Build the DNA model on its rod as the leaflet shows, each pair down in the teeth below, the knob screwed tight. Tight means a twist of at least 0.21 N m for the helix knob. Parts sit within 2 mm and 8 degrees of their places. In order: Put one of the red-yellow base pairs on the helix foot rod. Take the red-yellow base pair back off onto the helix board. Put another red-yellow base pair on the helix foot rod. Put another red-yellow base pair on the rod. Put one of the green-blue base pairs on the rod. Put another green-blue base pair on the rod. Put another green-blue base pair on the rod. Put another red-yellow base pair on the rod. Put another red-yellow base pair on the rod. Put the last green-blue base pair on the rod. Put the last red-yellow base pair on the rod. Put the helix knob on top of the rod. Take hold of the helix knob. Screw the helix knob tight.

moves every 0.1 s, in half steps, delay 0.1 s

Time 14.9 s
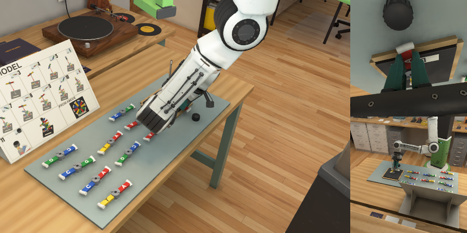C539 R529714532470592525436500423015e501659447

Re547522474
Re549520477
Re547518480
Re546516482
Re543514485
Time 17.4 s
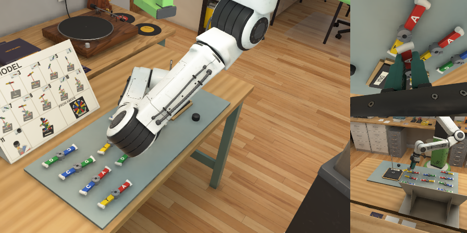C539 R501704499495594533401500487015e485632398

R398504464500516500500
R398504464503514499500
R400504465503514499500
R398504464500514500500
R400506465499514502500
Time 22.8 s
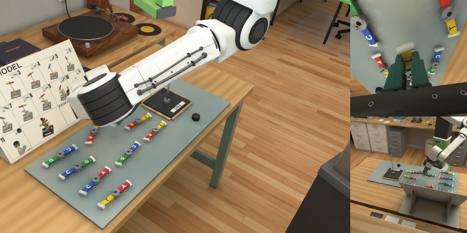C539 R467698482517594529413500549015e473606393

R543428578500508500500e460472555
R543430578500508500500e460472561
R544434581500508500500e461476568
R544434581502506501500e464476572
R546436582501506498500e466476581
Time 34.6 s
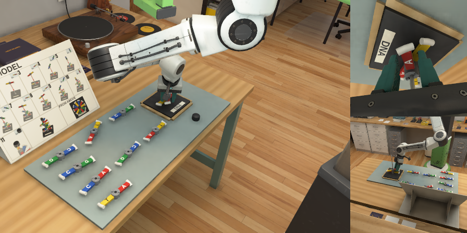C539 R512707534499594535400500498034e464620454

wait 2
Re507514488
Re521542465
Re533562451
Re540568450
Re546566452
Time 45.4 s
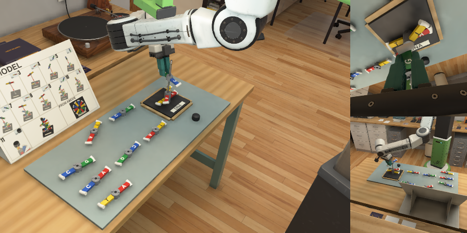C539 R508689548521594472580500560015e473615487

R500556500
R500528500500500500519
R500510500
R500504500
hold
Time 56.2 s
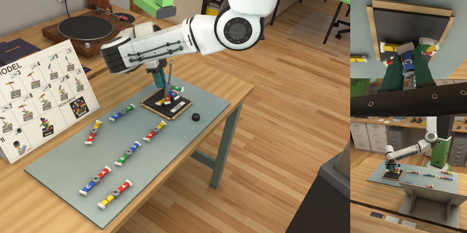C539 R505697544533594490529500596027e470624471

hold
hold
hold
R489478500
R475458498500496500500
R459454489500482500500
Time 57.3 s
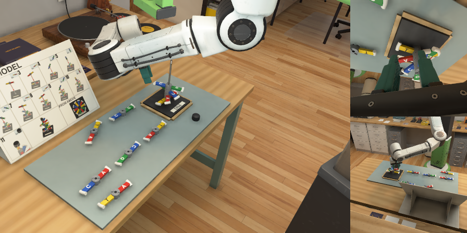C539 R490688538534594500500500600034e465620458

R452516459500462500500e502512434
R452520459500462500500
R456526460500462500500
R458528461500462500500
R461532462500462500500
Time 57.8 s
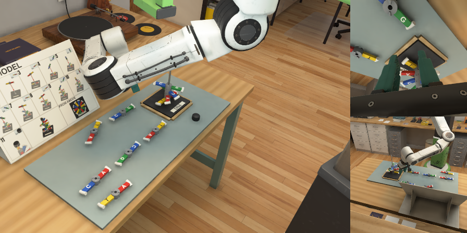C539 R478693527532594512465500594034e465624440

R463534463500462500500
R464536466500462500500
R464538466500462500500
R469540465500462500500e521516461
R470540468500464500500e521516465
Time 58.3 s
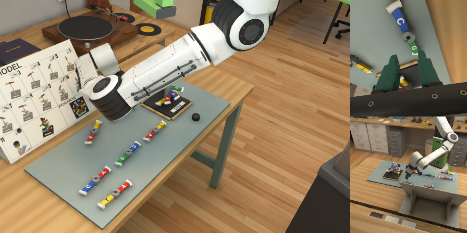C539 R468703518526594522435500576034e471630427

R470538473499472502500
R476536479499482502500
R486522488500492500500
hold
hold
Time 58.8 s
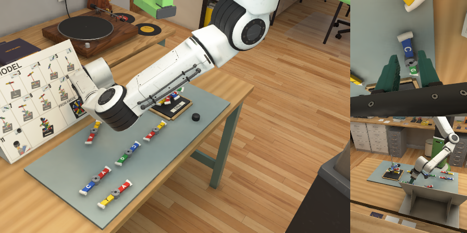C539 R462711512522594527423500563034e476634421

hold
hold
R501512503
R503526503
R503534503
R501532503500500500466
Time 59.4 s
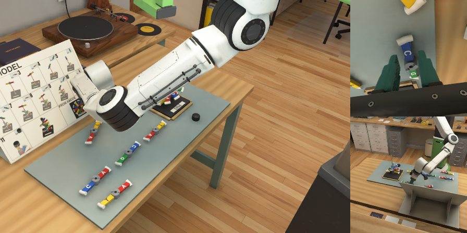C539 R462713513522594527423500563034e476635422

R500522500
R500510500
hold
hold
hold
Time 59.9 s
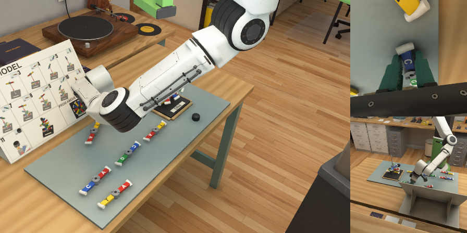C539 R462718513522594527423500563020e478637424

hold
hold
R500498500
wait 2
R504476500
R508450501500504500500
R522424505500514500500e475464487
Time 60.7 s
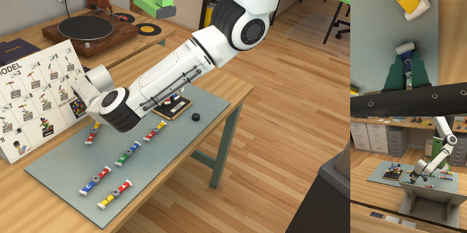C539 R462718513522594527423500563015e477637423

R537408511500526500500
R548402515498532499500
R553402520498534499500
R558406522500536500500
R559408524501536498500
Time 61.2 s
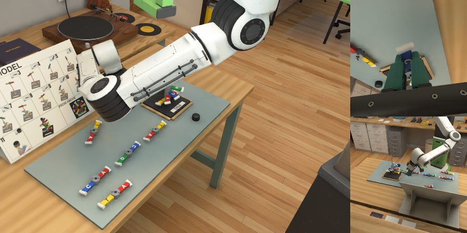C539 R472694516526594521438500579015e470627423

R562414528499534497500e467458543
R565416531499532497500e468458552
R571420534500526500500e473464554
R574424535500518500500e480470554
R578430537500510500500e484474559
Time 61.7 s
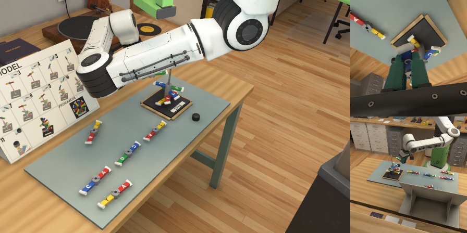C539 R489671524532594512464500593015e462616434

R578436537e490480561
R565454531e494486552
R548472524
R527486513
R511494505
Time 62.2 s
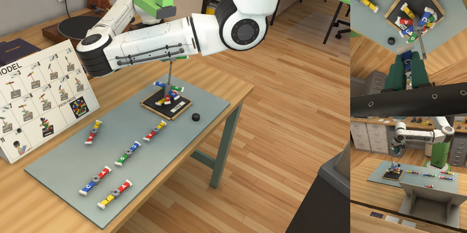C539 R505658531532594511468500595015e460611448

hold
hold
R493504512
R486508524
R483514530
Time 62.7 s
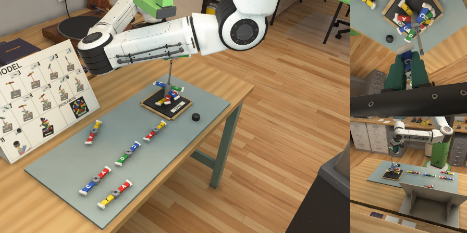C539 R507657534532594511468500595015e460611450

R486518529
R492520520
R498520510
R505518504
R507518505
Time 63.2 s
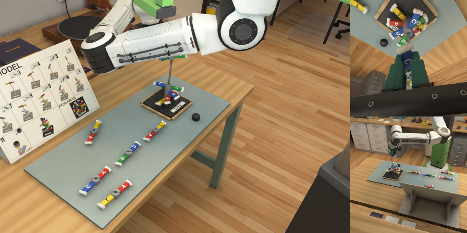C539 R505662539532594511468500595015e461613454

R504530502
R500548500501498498500e509520495
R498576499
R498598499500500500500
R500602500
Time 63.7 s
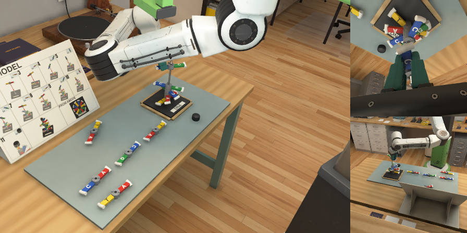C539 R505676540533594511467500594015e463619454

R500588500
R501558498
R501530498500500500519e504508500
R500510500
R500504500
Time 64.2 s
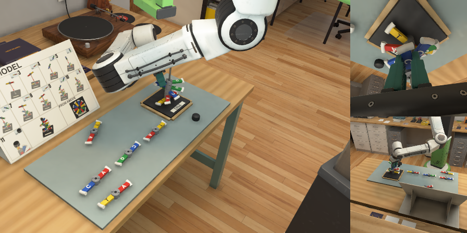C539 R505692539533594511467500595015e468627453

hold
hold
hold
hold
hold
hold
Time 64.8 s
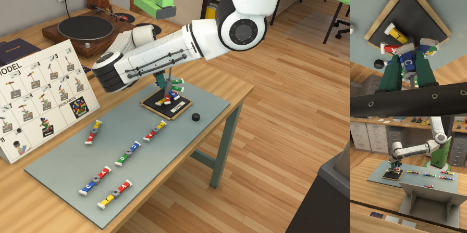C539 R505693540533594511467501595032e468627453

hold
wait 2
R492480494
R481462483502496501500
R471464455502486501500
R470480427500474500500
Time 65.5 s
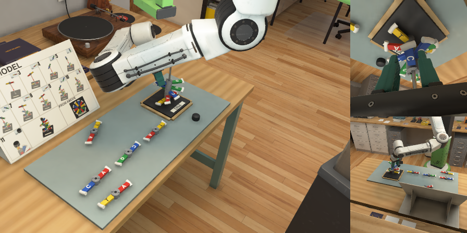C539 R503688537532594512465500594034e467626451

R474500407498468499500
R481520404498466499500e521510381
R490536405500466500500
R494546409500464500500
R498552410500464500500
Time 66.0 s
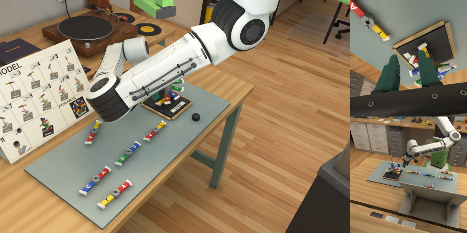C539 R497692513527594521439500579034e471628422

R499556413498464499500
R504560417498466499500
R506560422500468500500
R504550437500476500500
R503538456498486499500
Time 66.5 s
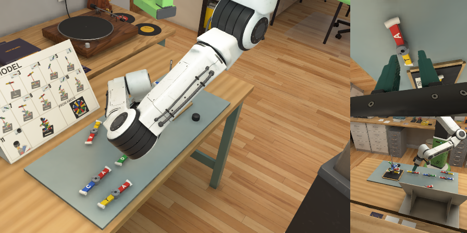C539 R497706494520594528419500559034e487632396

R500522478
hold
hold
R500498500
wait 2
R501512503
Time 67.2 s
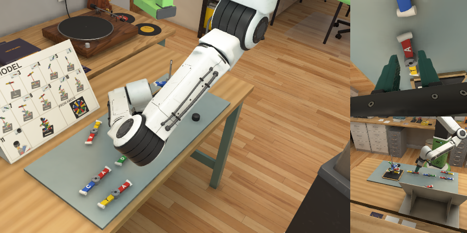C539 R497711488519594529416500554034e492633391

R503526503500498500500
R503534503
R502534501499498502466
R500522500
R500508500502500501500
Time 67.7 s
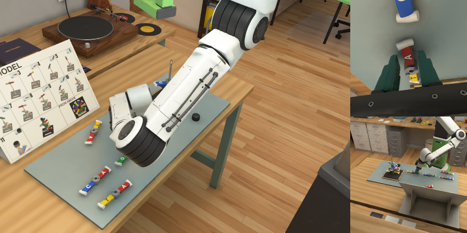C539 R498716488519594529415501553034e493635393

hold
hold
R500500500
hold
hold
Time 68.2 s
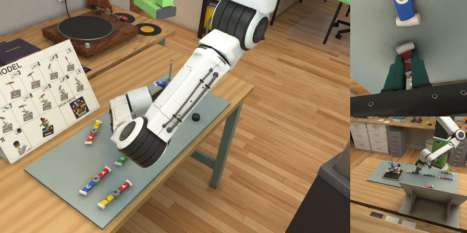C539 R498718488518594529415500553015e493636393

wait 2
R494476504
R487450510
R472426525
R460414540
R456408549
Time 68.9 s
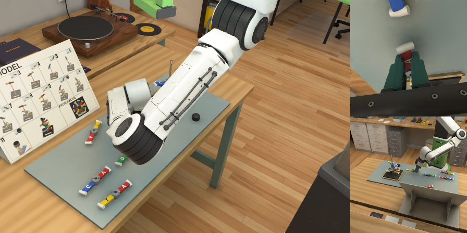C539 R495709491518594529415499553015e490633394

R461406553
R466406557
R473406560
R485404563500502500500
R496406563
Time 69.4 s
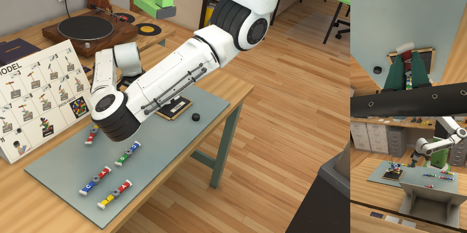C539 R486687503518594529415500553015e476625405

R514410564500502500500
R533416566500504500500
R558428563
R576442557502504501500
R592462549
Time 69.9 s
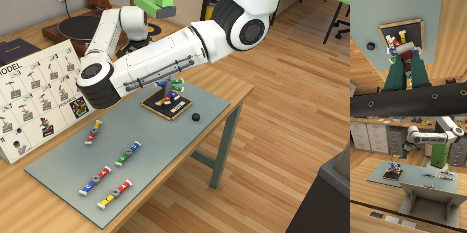C539 R491662522519594528417500555015e464618425

R598478541501504498500
R587492531e497502570
R563498520
R535500510
hold
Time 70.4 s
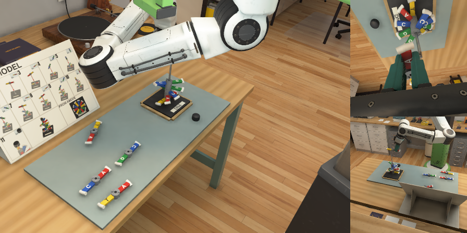C539 R513657531520594528418500557015e462617444

hold
hold
R487502505
R474508511
R468512515
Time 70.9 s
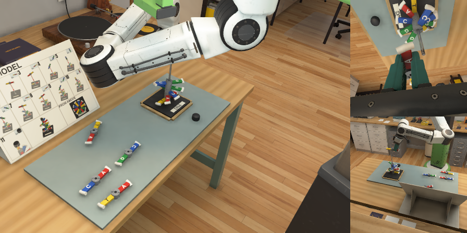C539 R514657532520594528418500557015e462618445

R470516514
R481518509
R492520508
R501518507
R503518508
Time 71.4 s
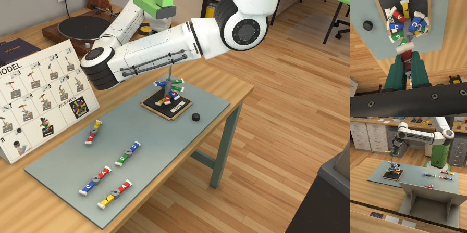C539 R508661535520594528418500557015e463619444

R503526503
R500540500
R501562498
R500580500
R500582500e520532489
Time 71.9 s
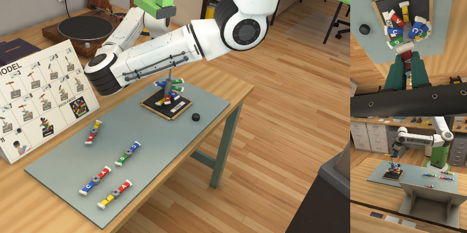C539 R508669536520594528418500557015e466624443

R500572500e515524489
R501548498
R501526498500500500519
R498510499
R500504500
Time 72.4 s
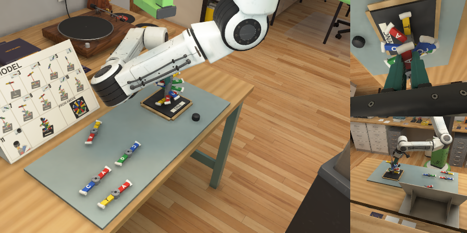C539 R508686536520594528418500557015e470630441

hold
hold
hold
hold
hold
R494480489
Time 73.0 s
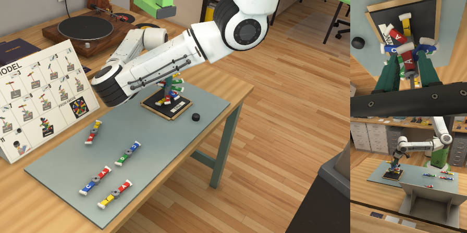C539 R508687536520594528418500557034e470631441

R484460476
R463460448500502500500
R449474425500504500500
R442490409500504500500
R447504404500504500500
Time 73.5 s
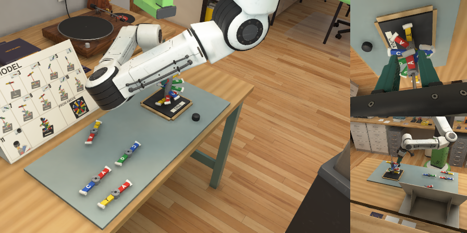C539 R501681526520594528419500558034e468626430

R449512403500506500500
R450518401
R455522399498504499500
R460524399498504499500e537474409
R462524398
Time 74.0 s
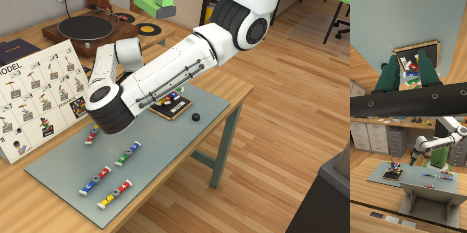C539 R488684500521594527421500562034e475621402

R465526397
R467528396
R471528397
R472528395
R476530397
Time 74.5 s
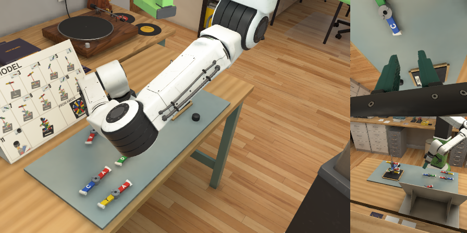C539 R478691473522594527422500562034e488615381

R478530396
R479530394
R482532393
R485532394
R487532395
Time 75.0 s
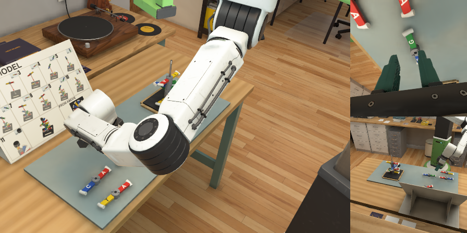C539 R472699446521594527422500562034e504612368

R487532395e545492475
R490532394e541494480
R493532397e537500485
R495528418e530504491
R498522443e519504495
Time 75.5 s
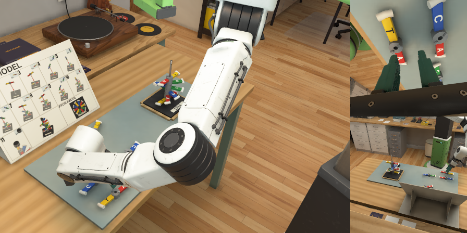C539 R469708418522594527422500562034e515611362

R500512470
hold
hold
R500500500
hold
R499506502
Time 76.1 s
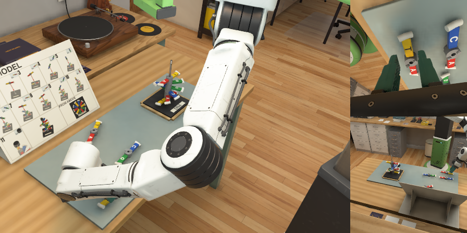C539 R469711410521594527422500562034e518612361

R500518504
R502530505
R501536503
R500530500500500500466
R500514500
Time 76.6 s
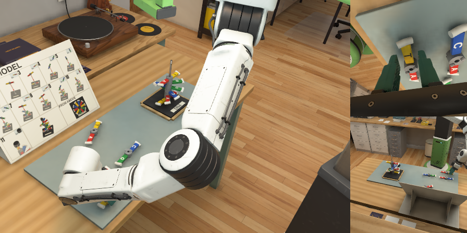C539 R469716411522594527422500562034e517616363

R502504501
R500500500
hold
hold
hold
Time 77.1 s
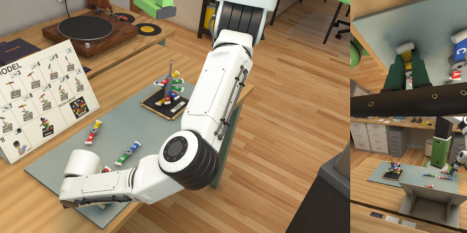C539 R469718411522594527422500562015e517617364

hold
hold
R498480510
R494464526
R486458559500496500500
R480462589500492500500e458490513
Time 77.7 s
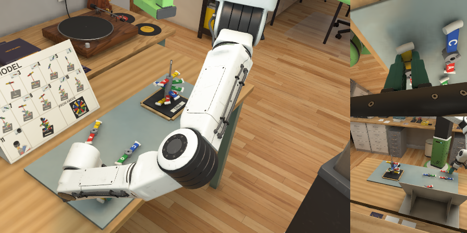C539 R468714414521594527422500562015e517615363

R478464606500488500500e449492518
R482466607500484500500e450498522
R487466609502482501500
R489464610502482501500
R492462609500484500500
